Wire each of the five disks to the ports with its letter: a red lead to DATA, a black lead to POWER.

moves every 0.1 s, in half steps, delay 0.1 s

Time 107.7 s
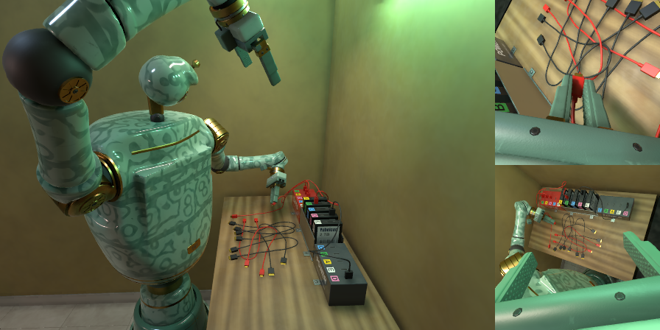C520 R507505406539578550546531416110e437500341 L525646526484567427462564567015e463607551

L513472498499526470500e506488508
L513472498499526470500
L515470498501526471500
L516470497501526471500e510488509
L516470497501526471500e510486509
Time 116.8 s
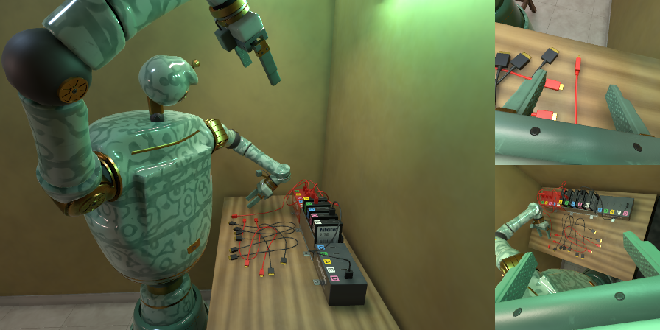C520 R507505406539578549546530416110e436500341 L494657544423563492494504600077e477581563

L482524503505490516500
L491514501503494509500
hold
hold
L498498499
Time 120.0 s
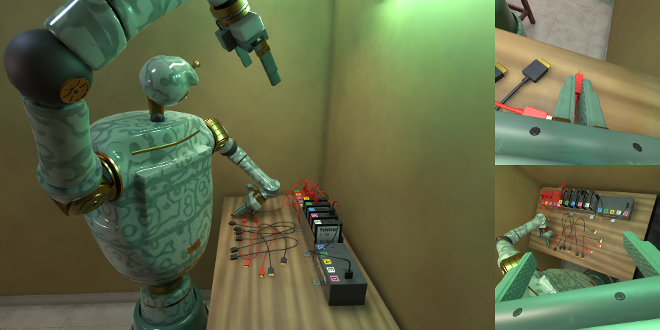C520 R507505406539578549546531416110e437500341 L479670543418557490488500599008e472588562

L547420463501502471500e459474510
L560426456502500467500e470492503
L565430453503500465500e485494502
L566432452501502465500e498498499
L566430450501502465500e509500499
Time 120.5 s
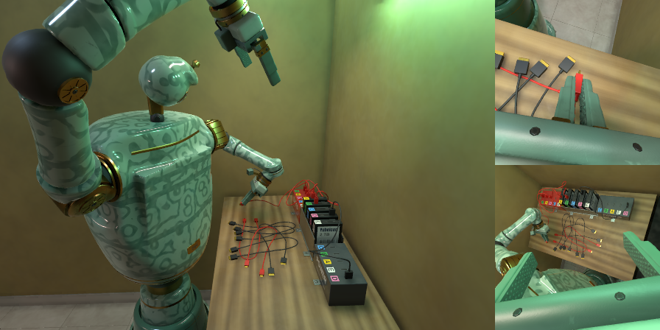C520 R507505406539578550546531416110e437500341 L492649534437578493490501599008e464581564

L568430452501502465500
L568430452501502465500
L570430451503500465500
L571432449503500465500e546490500
L571438447501502465500
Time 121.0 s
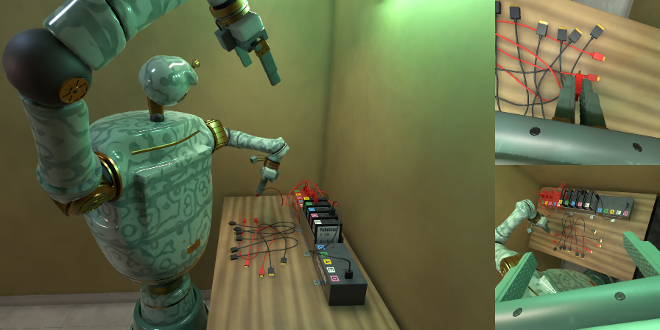C520 R507505406539578549546531416110e437500341 L510631521465593495492502600008e470578565

L574452444501502463500
L577466441501502463500
L578478439501502463500
L579480437501502463500
L581480437502502461500
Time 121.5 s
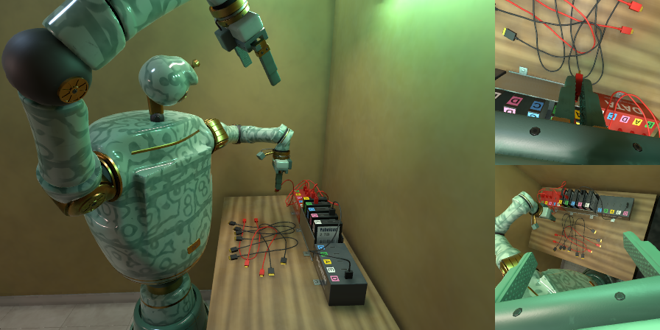C520 R507505406539578549546530416110e437500341 L529620506496600498495502600008e486575563

L581480437502502461500
L579480437499502462500
L579480437499502462500
L581484437502502461500
L579494443501502463500
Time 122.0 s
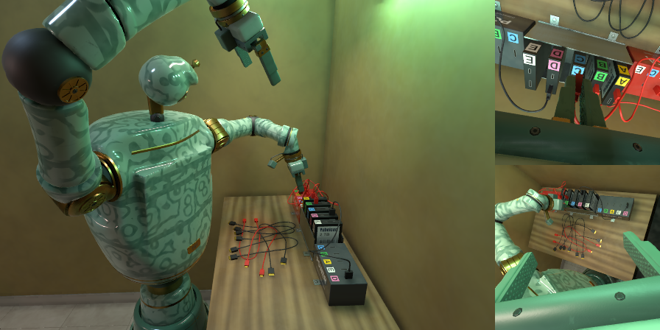C520 R507505406539578549546530416110e437500341 L548616491526597499497502600008e505563556

L565530460501502469500
L549566478500502475500
L532574493499502483500
L517560499499502489500e522492476
L508532502e514492483
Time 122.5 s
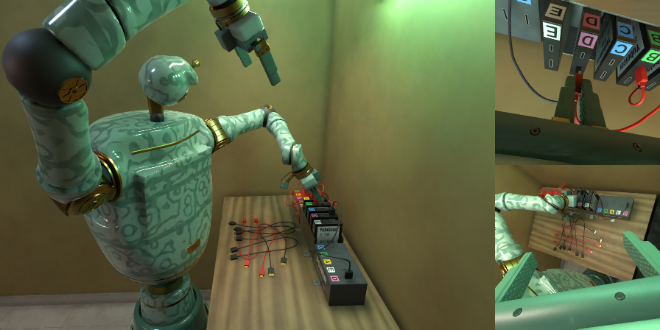C520 R507505406539578549546530416110e437500341 L565625480552585500499501600008e519553546

L501512503501500498500
hold
hold
L501506503502498501500
L503512505
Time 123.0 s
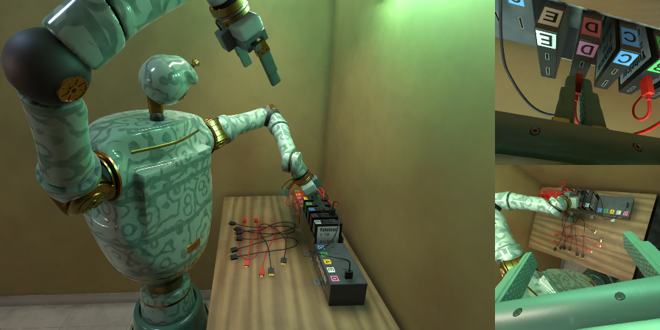C520 R507505406539578550546531416110e436499341 L566629480554584500499501600008e520552544

L503514503
L499514502e507494492
Re498498499 L499514502e510490488
L500516500e508490488
L499518502
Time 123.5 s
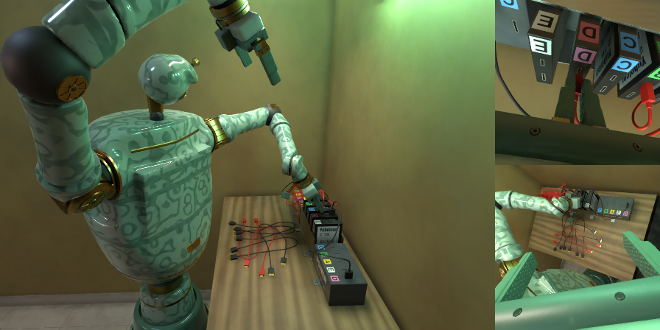C520 R507505406539578550546531416110e436499340 L567633481554584500498501600008e522550542

L499522502
L499524502
L499526502e514494483
L499526502
hold
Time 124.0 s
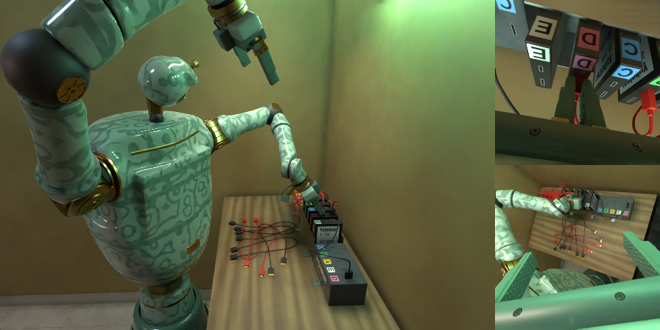C520 R506505406539578549546530416110e436500341 L567635481555583501498500600008e524549540

hold
L499524502
L499512502e501494496
L499500502e498490499
L499498502
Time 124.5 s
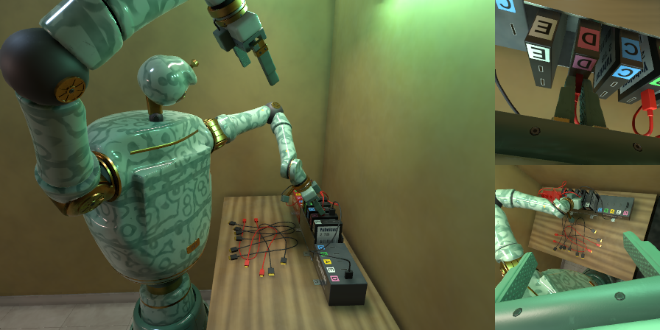C520 R506505406539578550546530416110e436500341 L567635481556583501498500600008e524548539

hold
hold
L500498500
E499498
E493485
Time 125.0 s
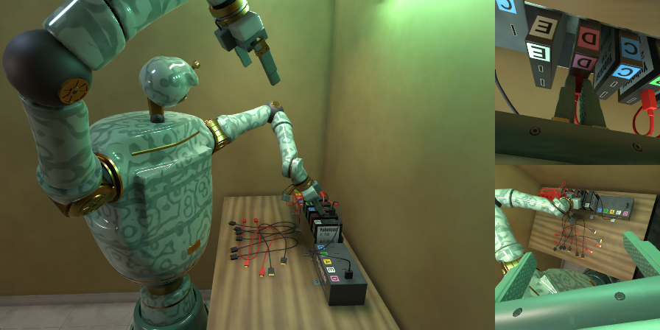C520 R507505406539578549546531416110e436500341 L567635481554584500498500600008e524547539

E482461
E468428
E453396
E440369
E432350
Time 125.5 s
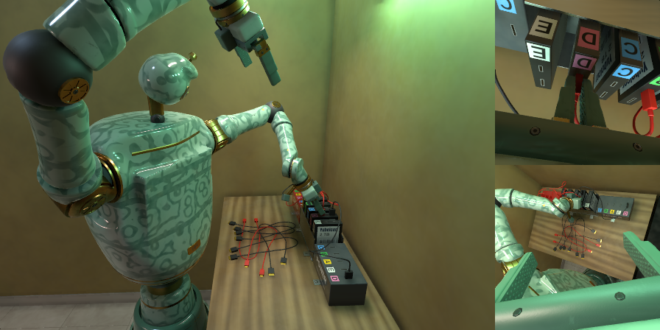C520 R507505406539578550546531416110e436500341 L567635481554584500498500600008e524547539

E428341
E429342
E434354
E443375
E456405
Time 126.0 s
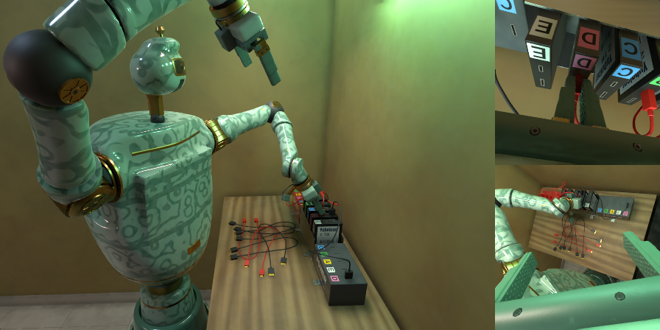C520 R507505406539578550546531416110e436500341 L567635481554584500498500600008e524547539

E473440
hold
hold
hold
hold
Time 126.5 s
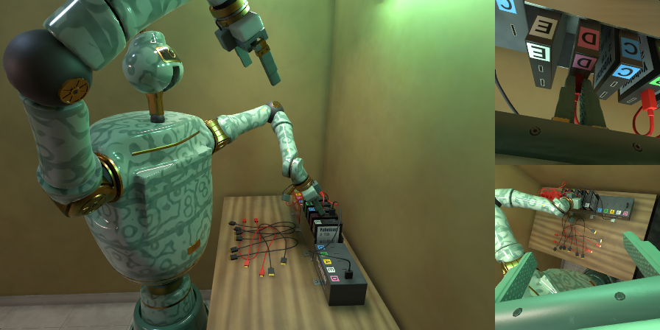C520 R507505406539578550546531416110e436500341 L567635481554584500498500600008e524547539

hold
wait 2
E505511
E515534
E529565
E544598
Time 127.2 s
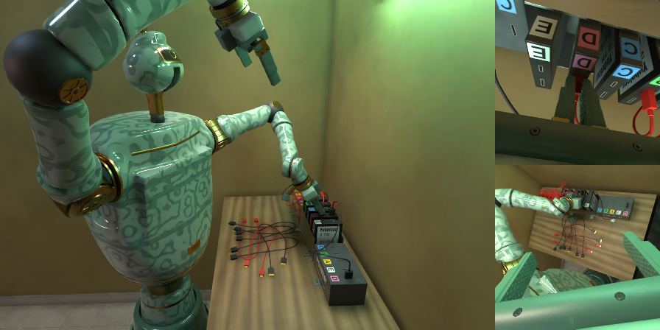C520 R507505406539578550546531416110e436500341 L567635481554584500498500600008e524547539

E557627
E567647
E572658
E572659
E568650
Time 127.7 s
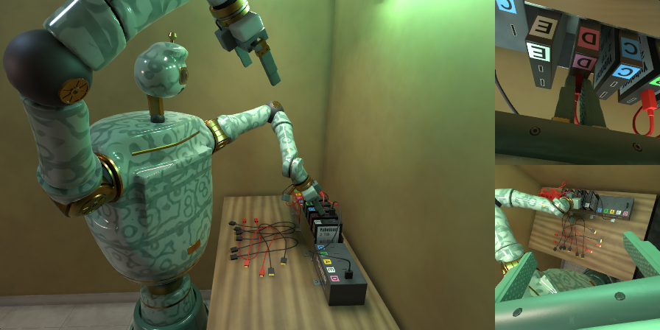C520 R507505406539578550546531416110e436500341 L567635481554584500498500600008e524547539

E559630
E546602
E530567
hold
hold
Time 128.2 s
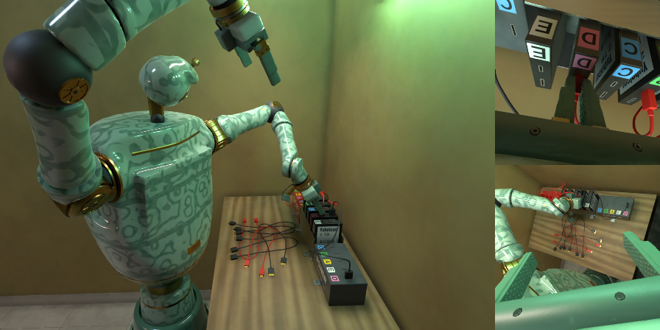C520 R507505406539578550546531416110e436500341 L567635481554584500498500600008e524547539

hold
hold
hold
hold
L499498502500500500511
hold
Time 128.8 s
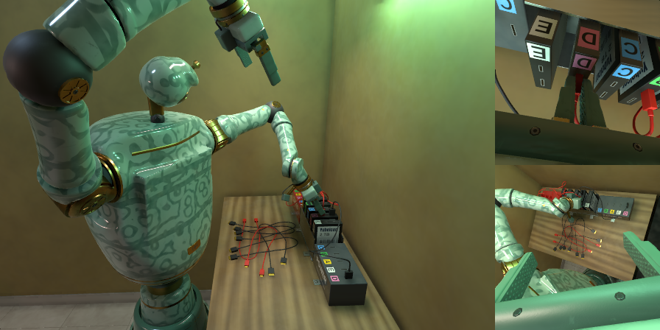C520 R507505406539578550546531416110e436500341 L567635481554584500498500600008e524547539

hold
L490484499
L477462499
L464438501
L451418501
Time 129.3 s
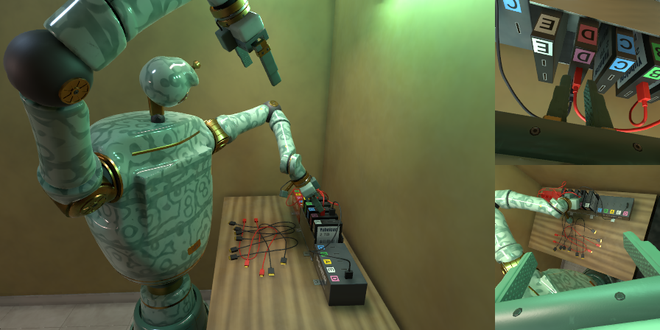C520 R507505406539578550546531416110e437500341 L564629481554584500499501600019e522547542

L439436508502500507500
L427480519502502520500
L426534527504506528500e451582541
L433574531502508534500e456586532
L441596536503506537500e460570521
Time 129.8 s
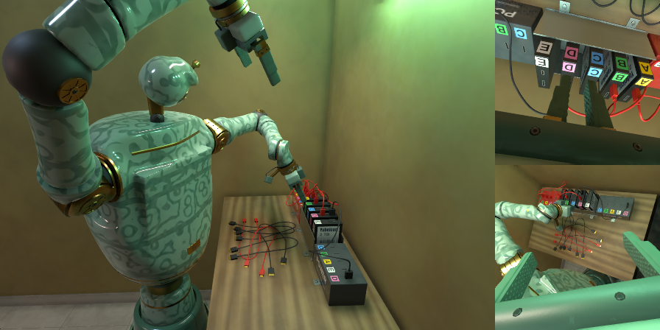C520 R507505406539578550546531416110e436500341 L548624485541591500502499600019e510558553

L442600536503506537500e466552514
L445592529504510535500e485520508
L446584525506514535500e503504499
L451566516509518532500e502532494
L458544501511524526500e495566488
